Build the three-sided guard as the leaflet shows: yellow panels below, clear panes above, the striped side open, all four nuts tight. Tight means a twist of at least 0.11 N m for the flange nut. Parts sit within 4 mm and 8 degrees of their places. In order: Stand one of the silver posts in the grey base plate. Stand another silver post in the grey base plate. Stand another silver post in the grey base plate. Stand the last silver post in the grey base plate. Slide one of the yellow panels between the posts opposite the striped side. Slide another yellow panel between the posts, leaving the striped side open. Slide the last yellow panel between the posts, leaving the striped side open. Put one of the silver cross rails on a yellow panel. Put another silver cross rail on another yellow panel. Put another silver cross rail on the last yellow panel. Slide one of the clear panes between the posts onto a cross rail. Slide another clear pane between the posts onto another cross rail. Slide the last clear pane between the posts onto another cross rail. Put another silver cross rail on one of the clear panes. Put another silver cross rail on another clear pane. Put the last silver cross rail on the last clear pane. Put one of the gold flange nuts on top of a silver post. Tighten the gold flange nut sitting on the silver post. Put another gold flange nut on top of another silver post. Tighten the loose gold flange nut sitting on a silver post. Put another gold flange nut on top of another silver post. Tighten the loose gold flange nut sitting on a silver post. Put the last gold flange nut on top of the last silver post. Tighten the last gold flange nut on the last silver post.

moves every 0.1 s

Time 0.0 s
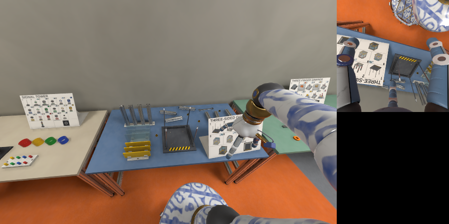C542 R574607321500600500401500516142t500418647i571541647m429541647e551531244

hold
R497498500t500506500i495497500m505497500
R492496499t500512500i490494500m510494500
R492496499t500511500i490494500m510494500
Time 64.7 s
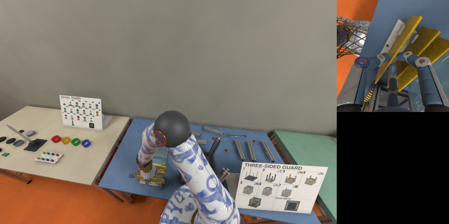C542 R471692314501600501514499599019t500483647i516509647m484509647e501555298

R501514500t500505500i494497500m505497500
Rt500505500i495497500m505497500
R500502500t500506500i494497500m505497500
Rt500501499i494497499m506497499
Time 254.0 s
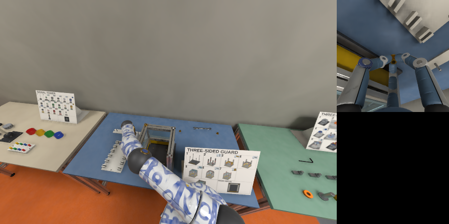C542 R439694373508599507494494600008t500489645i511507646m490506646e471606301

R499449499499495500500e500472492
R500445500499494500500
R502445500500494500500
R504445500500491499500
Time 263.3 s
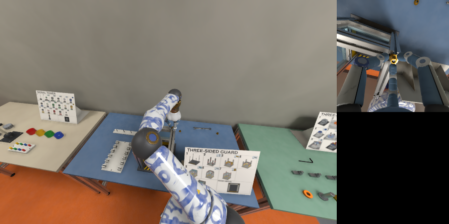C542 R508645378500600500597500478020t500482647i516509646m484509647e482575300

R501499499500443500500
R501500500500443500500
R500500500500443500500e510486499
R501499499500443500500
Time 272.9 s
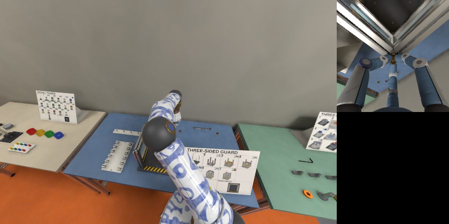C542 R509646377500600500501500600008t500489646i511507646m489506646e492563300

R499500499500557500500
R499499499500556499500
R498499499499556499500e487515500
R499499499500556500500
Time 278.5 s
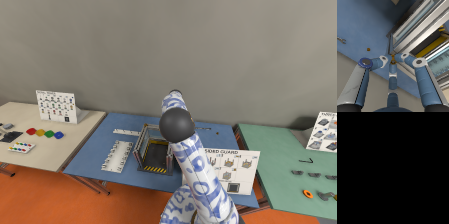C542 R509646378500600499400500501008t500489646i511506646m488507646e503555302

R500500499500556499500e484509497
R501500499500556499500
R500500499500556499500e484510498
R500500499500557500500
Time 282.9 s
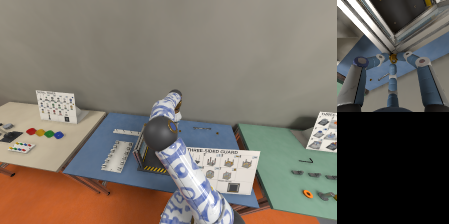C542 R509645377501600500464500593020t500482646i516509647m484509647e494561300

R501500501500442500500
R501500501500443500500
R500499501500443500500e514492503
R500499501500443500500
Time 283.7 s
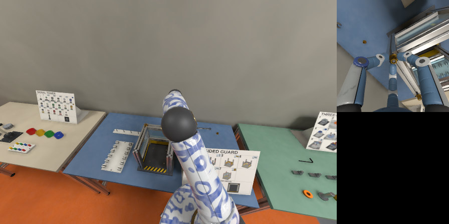C542 R509646378501600500412501452020t500482646i516509647m484509647e507554302

R500500500500451500500t500504500i495498500m504498500e511496503
R501501500500474500500
R500502500500492500500t500504501i495497500m504498500
Rt500504501i495497500m505497500
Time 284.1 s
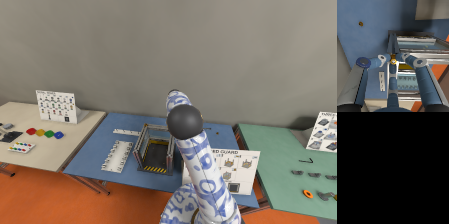C542 R509646378501600500442500419012t500486646i513507647m487507647e510553303

R500500500500504500500t500505500i499499499
R500500500500515500500t500504497i492496495m507496496
R501501500500529500500t500509494i484491490m514492491
R501500500500545500500t500511493i482491489m515491489e488505498
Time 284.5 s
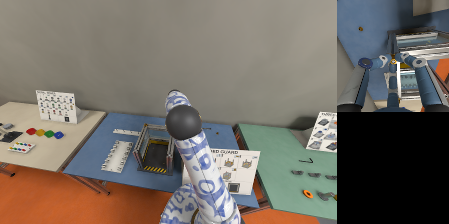C542 R509646378501600500426500433008t500489646i512506647m489507647e509553302

R501500499500555500500t500514491i478488485m520487485
R501500499500560500500t500521486i470484476m528483476
R501500499500560500500t500523485i468484474m530482474e484508498
R501500499500560499500
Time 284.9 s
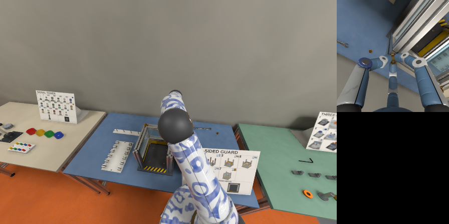C542 R509646378500600500401500511007t500489645i512505646m489507646e503556301

R501500499500559499500i467484473m530481473e482510498
R501500499500560500500
R500500498499560500500e483512498
R500500498499560499500
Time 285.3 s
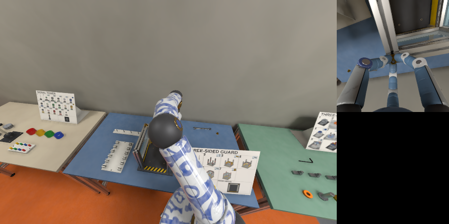C542 R509647377500600500445500584007t500490645i511505646m489507646e496560300

R500500499499559499500
R500500499500560499500e484514499
R500500499499560500500
R499500499499559500500e485516500
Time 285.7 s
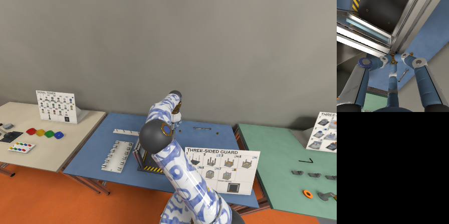C542 R509647377500600501529499596007t500490645i511505646m489507646e490565300

R499500499499559500500
R499500499500560500500e487517501
R500500500500559500500
R500500500499557500500
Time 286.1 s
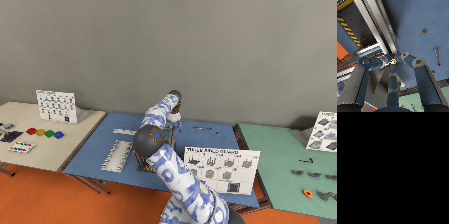C542 R509646377501600501592499539007t500490645i512505646m489506646e484572299

R500500500499552500500t500522486i466485473e492514503
R500499500500545500500
R500499500500536500500
R500499500500529501500e497508502
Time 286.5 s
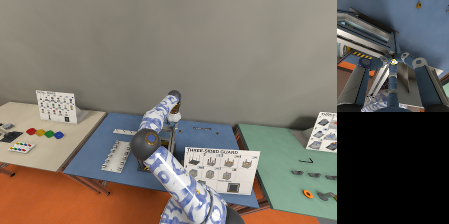C542 R509647378502600500596498473007t500490645i511505646m489506646e481577300

R500499500500523501500
R500499500500519500500t500521487i467486475m530481474
R500499500500515500500t500518489i470488478m527483477
R500499500500512501500
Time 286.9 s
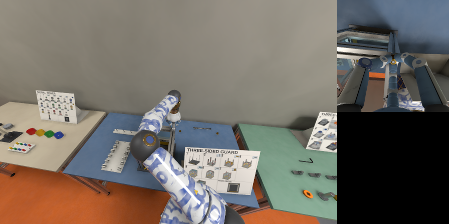C542 R509646378502600500584498446007t500489645i511505646m489507646e480579301

R501499500500510501500t500520487i467487475m529481474
R500499500500509500500t500522486i466486473m531480472
R500499500500509500500
R500499500500510501500
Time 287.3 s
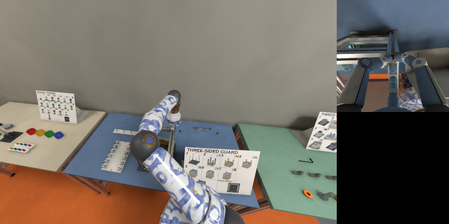C542 R508646378502600499576498435007t500490645i512505646m490507646e480580301

R501499500501510501500
R501499500501510500500
R500499500500510500500i465487473e498505501
R500499500500510501500
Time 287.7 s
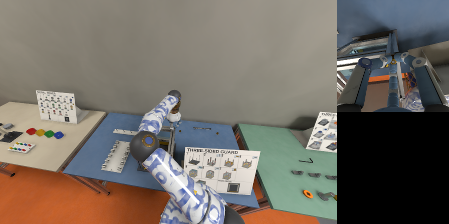C542 R509646378502600500566499425007t500490645i512505646m490507646e479581301

R501499500500509501500
R501499500500510500500
R501500500500510500500i464489473m530478472
R501499500500510501500
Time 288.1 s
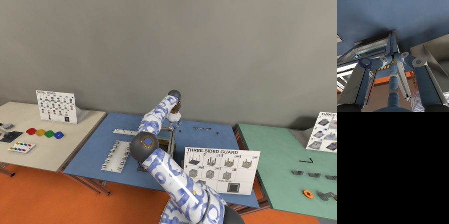C542 R509646378502600500555499417007t500490645i512504646m490508646e479582301

R501499500500510501500
R501500500500510501500
R501500500500510501500t501521487i462490472m528477472
R501500500500510501500
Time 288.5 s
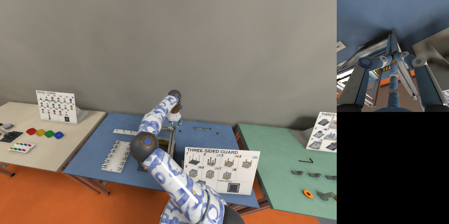C542 R509646378502600499543499410008t500489645i513503647m491509646e479582302

R501500500500509500500t501521487i461492472m527475472
hold
hold
R502497500t501518489i466489475m524478477e500502501
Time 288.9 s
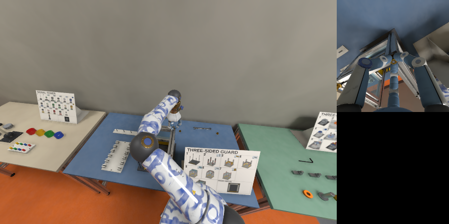C542 R508646378502600499537499407007t500489645i512503646m491509646e479583302

R502496500t500508496i485496492m511490492
Rt500499500i501500500m500501500
Rt500499500i501501500m499501500
R501496500t500499500i502501500m498501500
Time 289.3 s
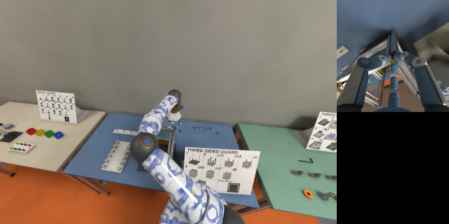C542 R509646378502600499536499407011t500487646i513504647m490510647e479583302

Rt500499499i502502500
Rt500496499i505503500m496501499
R500500500t500494500i503504500m495500500
Rt500495501i502504500m495500500
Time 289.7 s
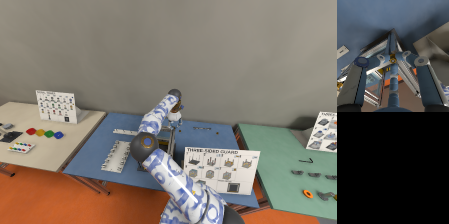C542 R509645378502600499536499407018t500483645i517506647m487511646e479583302

Rt500498501m497499501
Ri500502500e508481497
Re517465496
Re524459496
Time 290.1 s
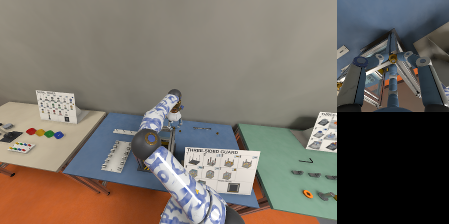C542 R509646378501600499536499407022t500481646i517509647m484510647e482576301

Re527462497
Re529466498
Re530471499
Re531474501
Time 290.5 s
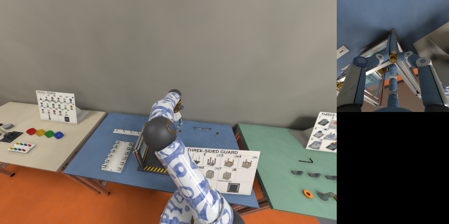C542 R509646378501600499536499407022t500481646i517510647m484510647e494562301

Re531478502
Re531481503
R500499499e531484503
Re531487504
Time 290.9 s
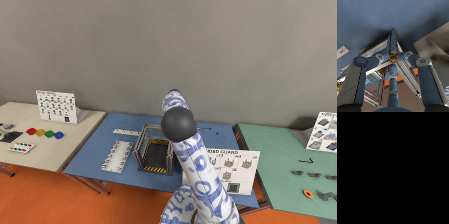C542 R509646378502600499536499407022t500481646i517510647m484510647e507553302

Re530490505
R500499500e523493504
Re512497502
R500499500
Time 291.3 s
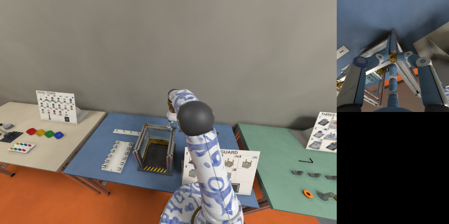C542 R509645378502600499536499407022t500481646i517510647m484510647e517550304

hold
hold
R501488501500498500500t500498500i501501500m498501500
R502478503500493500500t500496500i503502500m496502500
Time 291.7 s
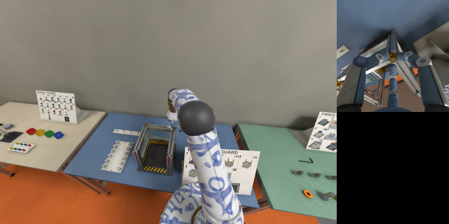C542 R509644378501600499537499407022t500481646i517510647m483510647e517550303

R508479514500480501500
R513490526499468501500m498501500
R515500532499461500500
R514507530499459500500
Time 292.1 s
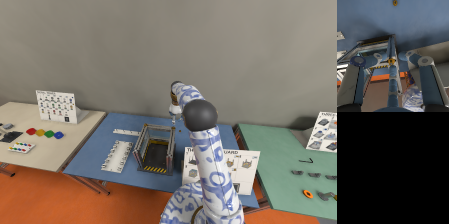C542 R513638387501600498571498430029t500477646i520511647m480512647e521554310

R513509526499458500500
R512510525500458500500
R511510523500458500500
R511511521500458500500
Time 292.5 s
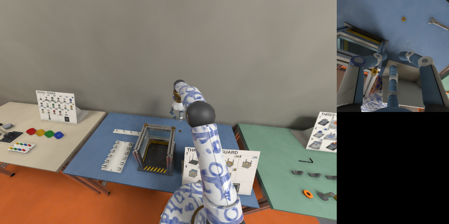C542 R518642398503600498599497485029t500477646i520511647m480512647e526563320

R510512519500458500500
R509513518500458500500
R508515516500458500500
R507517515501458499500
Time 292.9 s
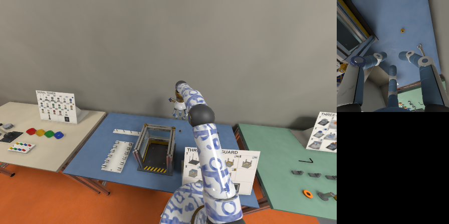C542 R522648406504600499589497545029t500477646i520511647m480512647e530572327

R507518514501458499500
R507519513501458500500
R506521512501458500500
R505523511501458499500
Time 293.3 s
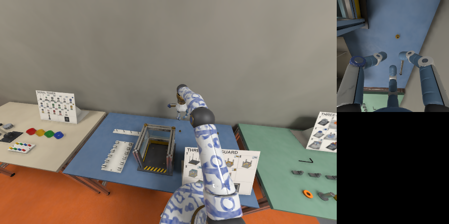C542 R525657411505600502546496589029t500477646i520511647m480512647e533579331

R505525510501458499500
R505527508501458500500
R504529507502458500500
R503532506502458500500
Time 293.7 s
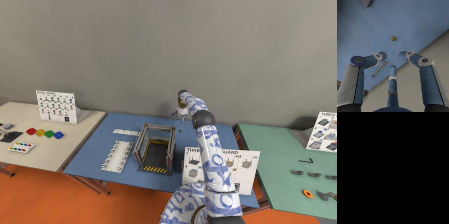C542 R527668415503600506486495599030t500477646i520511647m480512647e536585333

R503537505501458500500
R502541504501459500500
R501545503502460501500
R501546501502463501500
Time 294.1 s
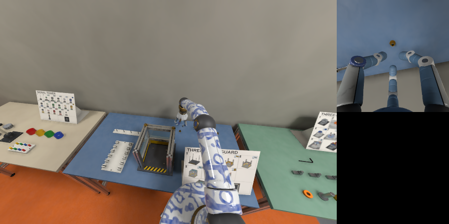C542 R528686417499600507432494573030t500477646i520511647m480512647e541596337

R501539500501471500500
R500530500501480500500
R500516500501490500500
hold
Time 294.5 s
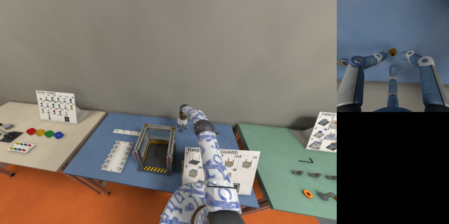C542 R528699417496600507412493548030t500477646i520511647m480512647e542605338

hold
hold
R500508502
R499516503501501501500t500502500i497499500m503498500
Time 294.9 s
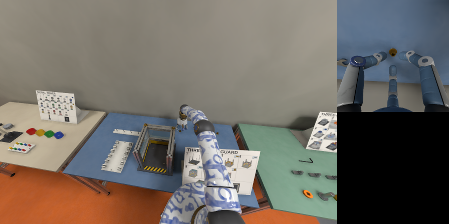C542 R528700417496600507412493548030t500477646i520511647m480512647e542606339

R499520503t500504500i496497500m505497500
R499517502t500504500i496497500
R499510501t500504500i495497500m505497500
Rt500504500i495498500m505497500
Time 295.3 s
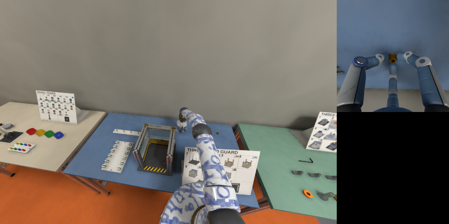C542 R527707418495600508413492548019t500482646i516509647m485509647e541612339

Rt500504501i495498500m505497500
Rt500504501i495497500m505497500
Rt500504501i495497500
Rt500501500i498499499m502499499
